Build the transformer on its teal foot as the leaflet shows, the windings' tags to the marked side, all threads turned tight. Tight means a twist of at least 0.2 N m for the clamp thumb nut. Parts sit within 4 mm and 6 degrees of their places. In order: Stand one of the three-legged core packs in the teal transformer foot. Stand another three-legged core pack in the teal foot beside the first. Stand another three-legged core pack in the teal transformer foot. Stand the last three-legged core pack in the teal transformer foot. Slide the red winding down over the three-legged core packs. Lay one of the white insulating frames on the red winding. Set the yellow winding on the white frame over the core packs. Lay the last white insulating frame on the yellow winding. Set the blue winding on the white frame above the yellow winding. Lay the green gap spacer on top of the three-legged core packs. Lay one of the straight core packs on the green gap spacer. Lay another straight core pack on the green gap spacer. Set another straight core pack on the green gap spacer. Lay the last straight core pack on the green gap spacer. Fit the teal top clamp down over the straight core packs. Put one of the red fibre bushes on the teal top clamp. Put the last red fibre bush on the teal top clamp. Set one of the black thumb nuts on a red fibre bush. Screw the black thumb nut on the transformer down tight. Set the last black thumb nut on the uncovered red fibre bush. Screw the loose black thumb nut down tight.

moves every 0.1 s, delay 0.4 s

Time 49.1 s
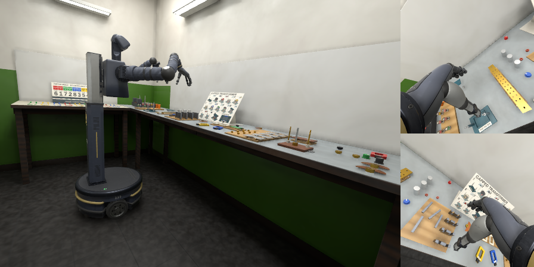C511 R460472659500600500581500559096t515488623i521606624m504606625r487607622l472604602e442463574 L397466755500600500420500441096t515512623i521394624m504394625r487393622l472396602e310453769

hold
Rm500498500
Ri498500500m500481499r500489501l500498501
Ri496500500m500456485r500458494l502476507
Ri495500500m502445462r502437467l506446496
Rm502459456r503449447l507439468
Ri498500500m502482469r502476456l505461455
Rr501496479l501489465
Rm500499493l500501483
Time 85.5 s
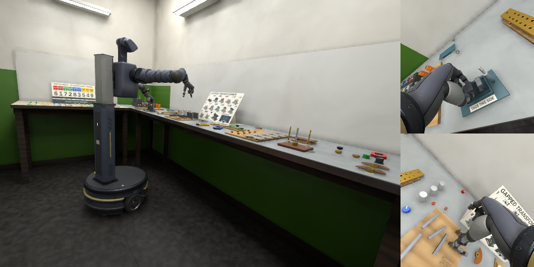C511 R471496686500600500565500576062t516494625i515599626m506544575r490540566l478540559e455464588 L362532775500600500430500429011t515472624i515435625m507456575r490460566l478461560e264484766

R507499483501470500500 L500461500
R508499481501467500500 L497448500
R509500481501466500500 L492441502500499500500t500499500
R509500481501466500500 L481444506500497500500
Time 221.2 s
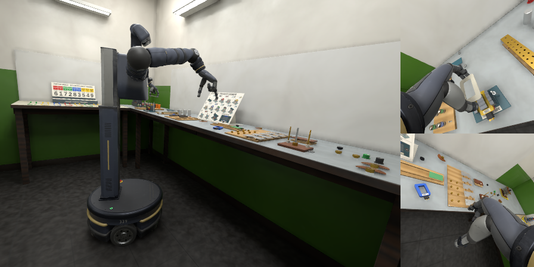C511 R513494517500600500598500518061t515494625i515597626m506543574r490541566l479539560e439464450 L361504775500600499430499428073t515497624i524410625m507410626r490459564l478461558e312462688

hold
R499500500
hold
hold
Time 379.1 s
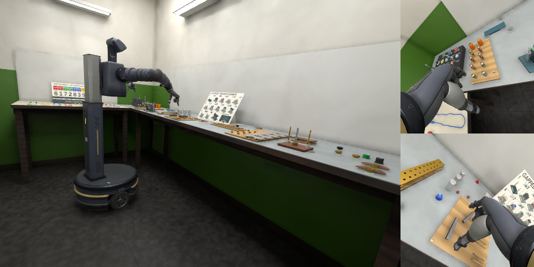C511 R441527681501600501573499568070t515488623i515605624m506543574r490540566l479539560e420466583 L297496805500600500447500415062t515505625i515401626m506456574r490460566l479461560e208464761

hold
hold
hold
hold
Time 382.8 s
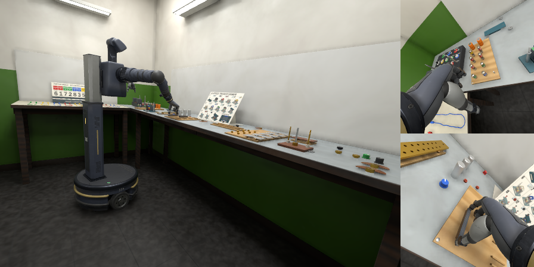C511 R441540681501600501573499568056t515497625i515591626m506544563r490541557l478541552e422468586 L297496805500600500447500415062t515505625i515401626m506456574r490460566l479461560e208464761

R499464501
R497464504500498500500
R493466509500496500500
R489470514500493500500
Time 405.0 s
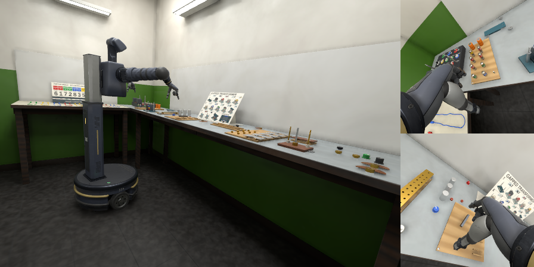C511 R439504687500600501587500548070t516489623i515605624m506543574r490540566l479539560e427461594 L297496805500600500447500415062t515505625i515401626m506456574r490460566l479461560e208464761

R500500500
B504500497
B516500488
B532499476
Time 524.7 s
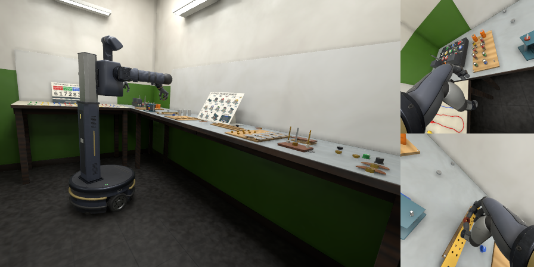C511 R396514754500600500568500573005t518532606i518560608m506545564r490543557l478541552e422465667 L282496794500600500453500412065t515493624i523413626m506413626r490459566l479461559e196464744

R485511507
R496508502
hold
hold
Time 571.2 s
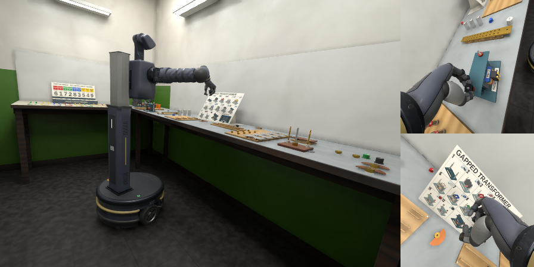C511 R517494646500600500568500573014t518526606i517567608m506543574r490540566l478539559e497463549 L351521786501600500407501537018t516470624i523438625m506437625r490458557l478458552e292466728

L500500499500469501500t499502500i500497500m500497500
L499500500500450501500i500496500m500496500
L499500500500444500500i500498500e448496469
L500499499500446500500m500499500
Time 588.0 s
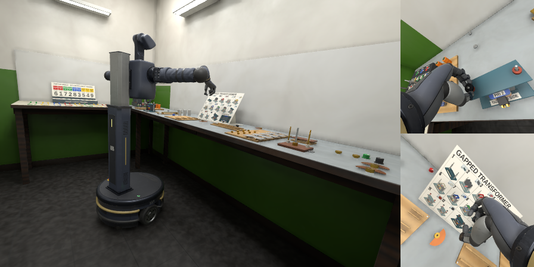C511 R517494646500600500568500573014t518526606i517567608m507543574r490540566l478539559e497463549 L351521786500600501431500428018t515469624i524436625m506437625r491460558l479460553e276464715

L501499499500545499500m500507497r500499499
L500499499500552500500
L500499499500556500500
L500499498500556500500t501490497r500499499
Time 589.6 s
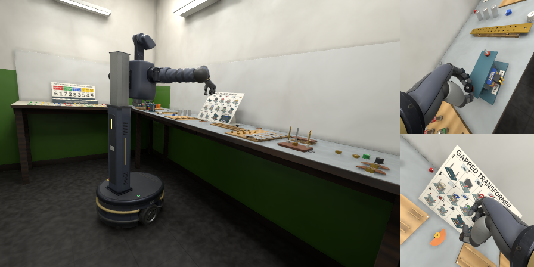C511 R517494646500600500568500573014t518526606i517567608m507543574r490540566l478539559e498463549 L351521786500600499408499462025t514473624i524433625m506433625r490459558l478459552e280465719

L501499500500461500500l500501505
Re500500501 L501499501500460500500e506496506
L500500501501458500500r500500502l500500502
L500499501501453500500r500500502l500500501
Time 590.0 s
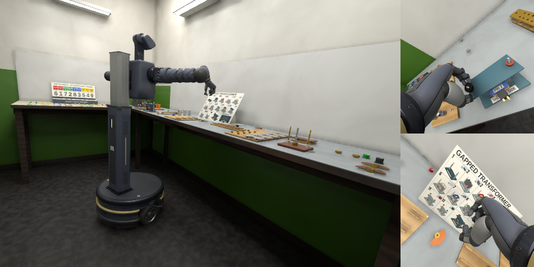C511 R517494646500600500568500573014t518526606i517567608m507543574r490540566l478539559e498463549 L351521786500600501442500418027t515474624i524433625m506432625r490459563l479461556e276465715

L500500500500449500500
L500500501500446500500e537493528
L500501501500444500500t500496501i500503501m500504501
L500500500500443501500
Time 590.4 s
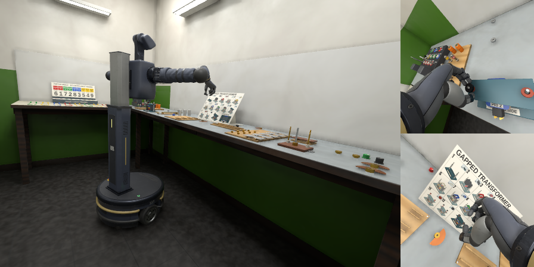C511 R517494646500600500568500573014t518526606i517567608m507543574r490540566l478539559e498463549 L351521786500600501494501400027t515474624i524433625m506432625r490460565l478461559e280464719

L500501499499449501500t500495500i500504500m500504500
L500500499499469501500t500497500i500503500
L500500500499494500500t501493498i499502499m500502499e507498503
L499500500499523500500t502488496i499505498m500504498r500500497l501499498
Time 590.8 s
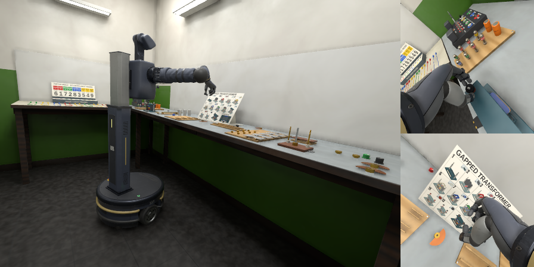C511 R517494646500600500568500573014t518526606i517567608m506543574r490540566l478539559e498463549 L351521786499600502575501434022t515472625i524435626m506436626r490460566l478461559e297462731

L499500500500545500500t502484495i499507498m500506498
L499500500500554500500i499507498r500500497l501499497
L499500500500556500500t501486496r500500497
L500500500500555500500r500500497l500500498
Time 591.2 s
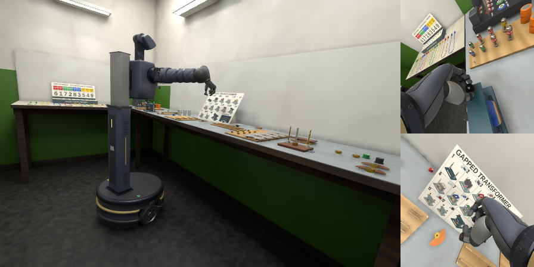C511 R518494646500600500568500573014t518526606i517567608m507543574r490540566l478539559e498463549 L352521786499600500577501436019t515470625i524436625m506437625r490460565l478461559e300462732

L500500500500554499500r500500497l500500498
L500500499500549499500t500486496r500500497l500500498
L500500499500544499500
L501500499499541499500t500487496i499508498r500499498l500499498
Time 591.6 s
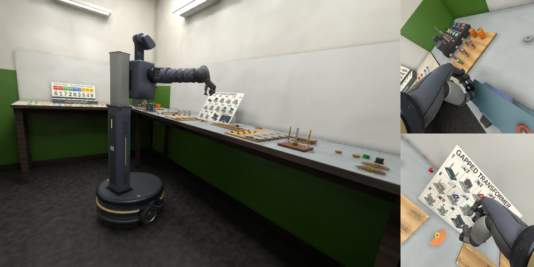C511 R517494646500600500568500573014t518526606i517567608m507543574r490540566l478539559e498463549 L351521786499600501508501400018t515469624i524436625m506438625r490460561l479460556e283464721

L501500499499539499500
L501500499500538499500
Re500500501 L501500499500538500500m500506497r499499498l500499498e507496507
L500500499500539500500
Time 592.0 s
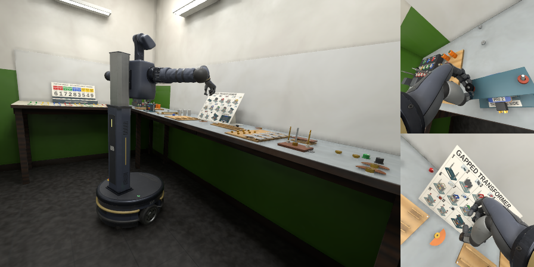C511 R517494646500600500568500573014t518526606i517567608m507543574r490540566l478539559e498463549 L351521786500600500444500417017t514469624i524435625m506437625r491460558l479460553e276465715

L501499499500541499500
L501500498499545499500t503488497r500498499
L501500498499551500500
L500499498500555500500
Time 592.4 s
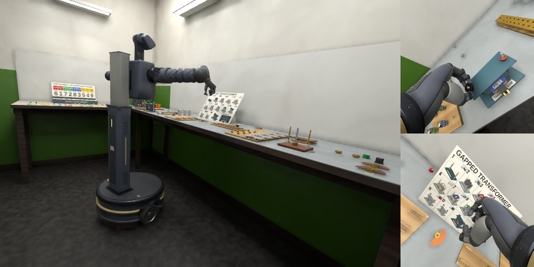C511 R517494646500600500568500573014t518526606i517567608m507543574r490540566l478539559e498463549 L351521786500600501409500459017t514469624i524436625m506437625r490459556l478458551e279464718

L500499498500557500500e553501531
L500499498500545500500t501493498i499503499m500503499
L500499498499523501500t500499500i500499500m500499500
Lt499501500i500498500m500497500
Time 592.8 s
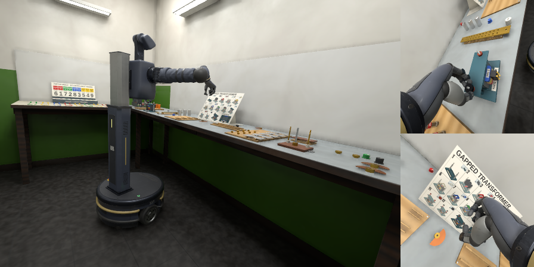C511 R517494647500600500568500573014t518526606i517567608m507543574r490540566l478539559e497463549 L351521786501600500405501530018t513470624i524437625m506438624r490457556l478458551e293465728

L499500498500501501500t500501499i500497500m500496500
Lt500502499i500497500m500496500
hold
Lm500499500
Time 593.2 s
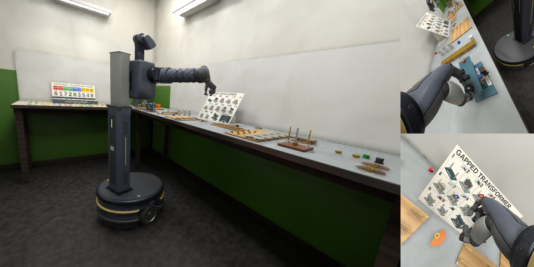C511 R517494646500600500568500573014t518526606i517567608m507543574r490540566l478539559e497463549 L351521786501600499425502566022t513472625i524436625m506436624r490457556l478458551e306465734

L500499500500488500500
L499499500500465501500m500501500
L498500500500449500500
L498499499501444500500
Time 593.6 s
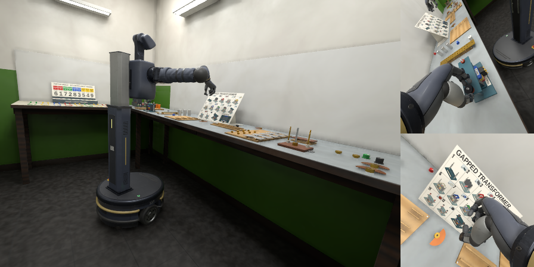C511 R517494646500600500568500573014t518526606i517567608m507543574r490540566l478539559e497463549 L352521786501600499424501564026t513474624i524433625m506433624r490457556l478458551e306465734

L500499499501446499500t501501500m500499500r500501502l500501501
L501499500501452499500
L500500501500457500500l500501501
L500500501500460500500i500499500r500501502l500500501
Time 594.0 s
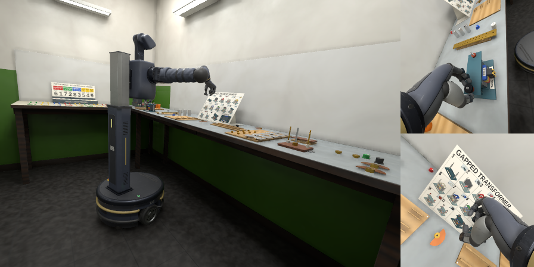C511 R517493646500600500568500573014t518526606i517567608m507543574r490540566l478539559e497463549 L351521786500600499400500508026t513474624i524433625m506433625r490457556l478458551e288465725

L500500500501461499500m500500501r500503504l501501505
L501499499501462499500t501499501m500499501r500501506l501501504
L501499499500462500500
Re500500500 L500500501500460500500r500499503l500500502e505496506
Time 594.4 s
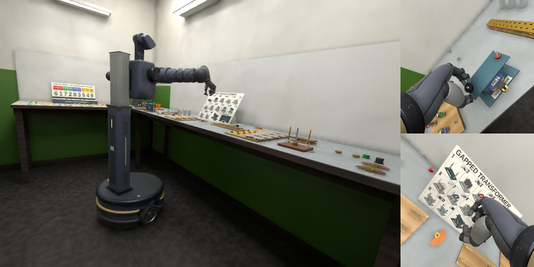C511 R517494646500600500568500573014t518526606i517567608m507543574r490540566l478539559e497463549 L351521786500600500420500440028t514475624i524433625m506433624r490459558l478459552e277465716

L500500502500459500500r500500502
L500499501501454500500r500500502l500500502
L500500500500449500500l500500502
L500500501500446500500r500500501
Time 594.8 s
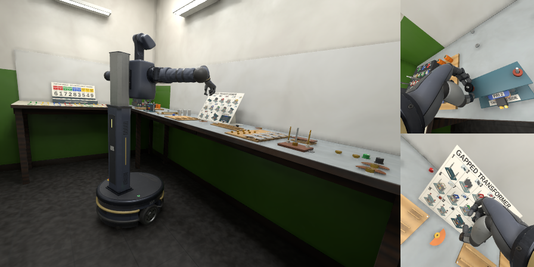C511 R517494646500600500568500573014t518526606i517567608m507543574r490540566l478539559e498463549 L351521786500600501466501406027t515474625i524432625m506432625r490459564l478460557e277464716

L500500501500444501500t500495500i500502500m500503500l501501502e543494530
L500501500499443501500t500494500i500504500m500505500
L500500499499446501500t500494500m500505500
L500501499499465501500t501499499i500504500m500505500
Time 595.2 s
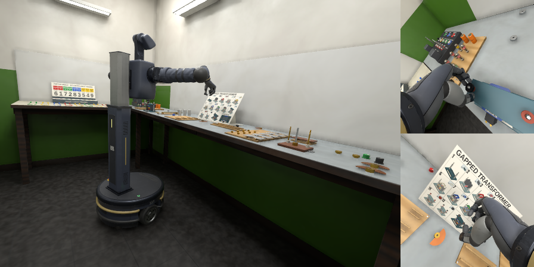C511 R517494646500600500568500573014t518526606i517567608m506543574r490540566l478539559e497463549 L351521786500600501538501408027t515474625i524432625m506432625r490459565l478460559e287463724

L500501500499489501500i500504500
L499501500499517500500t502494499i499500500m500501500e488496494
L499500500500541500500t502488498i499501500m500501499r500500499l500499498
L500500499500553499500t501484497i499503499m500503498r500500497l500500497
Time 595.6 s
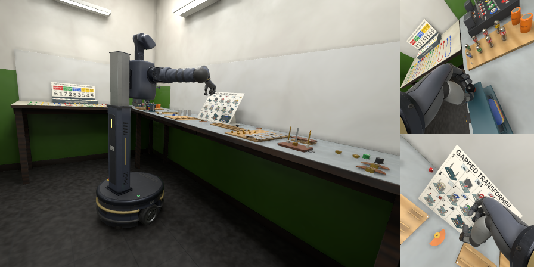C511 R518494646500600500568500573014t518526606i517567608m507543574r490540566l478539559e497463549 L351521786499600501584502446020t513471625i524435625m506437625r490460566l479461560e303462733

L500500500500556500500t500485496i499505498m500504498l501500497
L499500500500555500500t500488497i499507498m500505498r500500497l501500497
L500500500500554500500r500500497
L500500500500550499500l500500498
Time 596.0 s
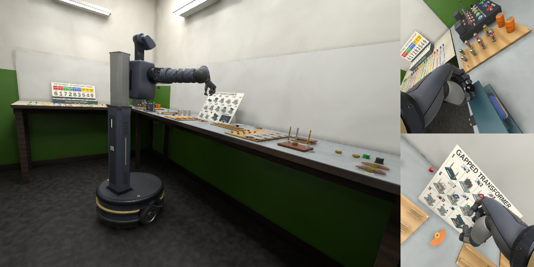C511 R517494646500600500568500573014t518526606i517567608m507543574r490540566l478539559e498464549 L351521786499600501541501409018t515468625i524434626m506437625r490460564l479461558e292462728

L501500500500544499500t500489497r500500497l500500498
L501500500500541499500
L501500499499539499500r500499497l500499498
L501500499500538500500e502498502
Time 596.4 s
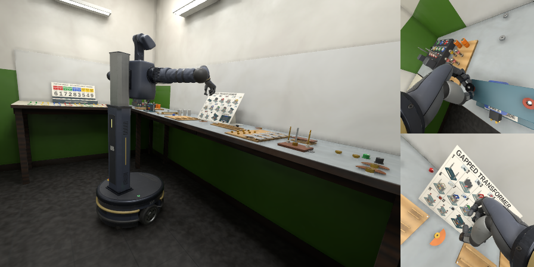C511 R517494646500600500568500573014t518526606i517567608m507543574r490540566l478539559e498464549 L351521786499600501474501403018t515468625i523434626m506437625r490460561l479461555e278464717

L501500499500538500500
L501500499500539500500t500489497r499499498l500499498
L501500498500541500500
Re500501500 L501500498500545500500e524498521
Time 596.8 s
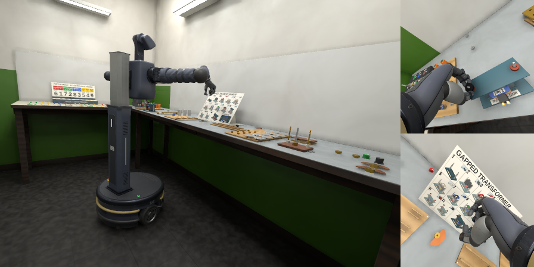C511 R517493647500600500568500573014t518526606i517567608m507543574r490540566l478539559e498463549 L351521786500600501421500438018t514468625i523435626m506437625r491459558l479460553e276465715

L501500498499550500500
L501500497499555500500t498489496r500498500l500499500
L501500497499557500500
L501499496499549500500t497493498i500504499m500502499r500499500e550501527
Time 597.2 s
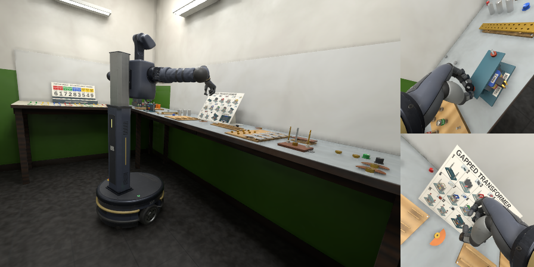C511 R517494646500600500568500573014t518526606i517567608m507543574r490540566l478539559e497463549 L351521787501600501400501496017t515468625i524435626m506438625r490458556l478459551e283464721

L500500495499529501500t499498500i500501500m500499500r500501500l500501500
Lt498500500i500498500m500498500
L500500498t498501500i500495500m500497500r500501500
L500501500499501501500t499502499i500494500m500496500
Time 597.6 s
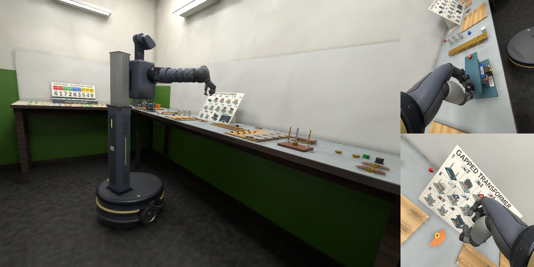C511 R517494647500600500568500573014t518526606i517567608m506543574r490540566l478539559e497463549 L352521787502600500419502558018t518470625i523436625m505438625r490457556l478458551e302465733

Lt499505499i500494500m500494500r500501501l501500501
Lt498505499i500498500m501496500r500501504l501502503
Lt498502500i500501500m501499500l501501505
Lt499502500i500499500m501498500r500501507l500501503
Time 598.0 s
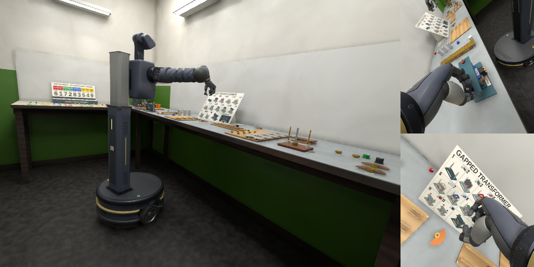C511 R517494646500600500568500573014t518526606i517567608m507543574r490540566l478539559e497463549 L351521786501600499425501566024t517473625i524432625m505435625r490458556l478459551e305465734

Lt499500500i501500500m500499500l500500502
L500500501500486500500i500499500r500500504l500500502
L501499501500465500500t500499500r500500502
L500499501500452500500
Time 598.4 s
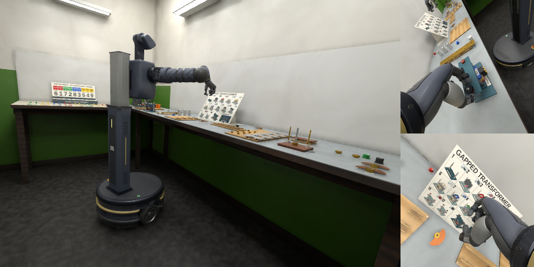C511 R517494646500600500568500573014t518526606i517567608m507543574r490540566l478539559e497463549 L351521786501600499425501566032t515477624i524430625m506430625r490460562l478461555e306465734

L499499500501448500500i500501500m500501500r500500501l501500503
Re500501500 L500499500501460499500t500495500i500509500m500505500e466495477
Li500510500
L501499500500495499500t500495500i500505500m500505500
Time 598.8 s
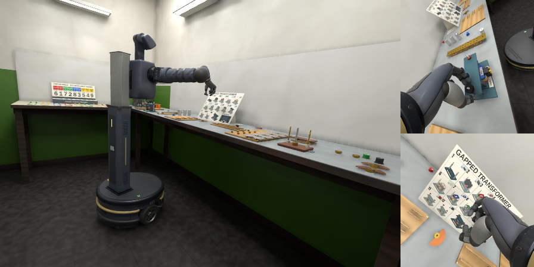C511 R517494646500600500568500573014t518526606i517567608m506543574r490540566l478539559e497463549 L352521786500600499404501530032t515476624i524430625m506430625r490460565l478461557e294465729

Lt500501500i500503500m500505500
Lt500499500i500501500m500502500
L500500500t501483495i499509497m500506497r500500499l500500499
Lt503468488i498515494m499512494r500500497l500500497
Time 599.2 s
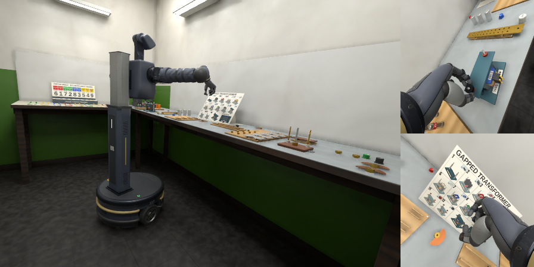C511 R517494646500600500568500573014t518526606i517567608m506543574r490540566l478539559e497463549 L352521786501600500400501494022t515473625i524438626m506435625r490460566l479461560e285464723

Lt505461481i497520491m499516491
L500500500500514500500t506462482m499515492r500500497l501500497
L500500500500534501500t506466485i496518493m500514494r500500497l501499498
L501500500500547501500t505469487m500514494l501499498
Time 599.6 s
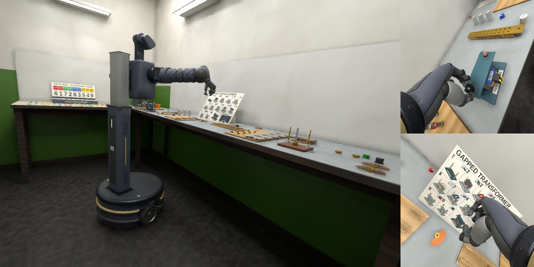C511 R517494646500600500568500573014t518526606i517567608m507543574r490540566l478539559e498463549 L352521786501600500400501494018t514471624i524439625m506438624r490460565l479461559e285464723

L502500499500552500500t502472489i495516494m500513495r500500498
L501499498499540500500t497486496i498509497m500505498
L500499497499519500500t493500500i501501500m500496501r500500501l500501501
Lt492502500i501500499m500493501
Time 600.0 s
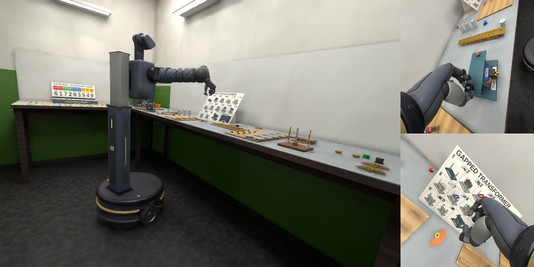C511 R517494647500600500568500573014t518526606i517567608m507543574r490540566l478539559e497463549 L352521787501600500410501543014t522469624i525439625m505441623r490460561l479460555e295465729

Lt492502499i501498499m500492501
Lt495502499i501496499m500495500
Lt496505500i500492501m501493501r500500502l500500501
Lt496506501i499493501l500500502
